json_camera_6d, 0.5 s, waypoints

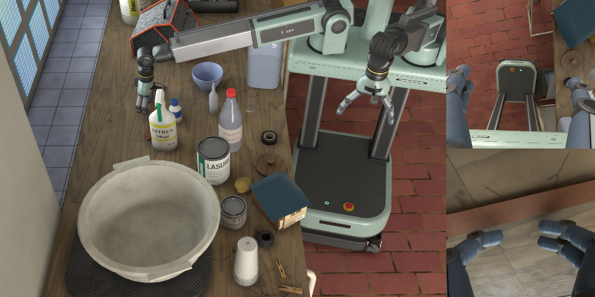R -304 -165 2125, -9 68 73, -23 69 -68, 41, tips 0 -30 130, 12 29 130, -12 28 131. L 419 -102 1578, 0 69 73, -98 -16 15, 126, tips 0 75 145, 12 -74 147, -12 -74 147. Camera 1449, 0 -69 -73
{"right": {"position": [-0.304, -0.165, 2.125], "rotation": [0.968, 0.233, -0.094, -0.233, 0.695, -0.680], "gripper": 0.041, "thumb": [0.000, -0.030, 0.130], "index": [0.012, 0.029, 0.130], "middle": [-0.012, 0.028, 0.131]}, "left": {"position": [0.419, -0.102, 1.578], "rotation": [-0.217, 0.710, -0.670, -0.976, -0.159, 0.148], "gripper": 0.126, "thumb": [0.000, 0.075, 0.145], "index": [0.012, -0.074, 0.147], "middle": [-0.012, -0.074, 0.147]}}

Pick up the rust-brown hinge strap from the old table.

{"right": {"position": [-0.296, -0.175, 2.118], "rotation": [0.975, -0.105, 0.195, 0.210, 0.709, -0.673], "gripper": 0.041, "thumb": [0.000, -0.030, 0.130], "index": [0.012, 0.029, 0.131], "middle": [-0.012, 0.029, 0.131]}, "left": {"position": [0.420, -0.102, 1.578], "rotation": [-0.217, 0.710, -0.670, -0.976, -0.159, 0.147], "gripper": 0.126, "thumb": [0.000, 0.075, 0.145], "index": [0.012, -0.074, 0.147], "middle": [-0.012, -0.074, 0.147]}}
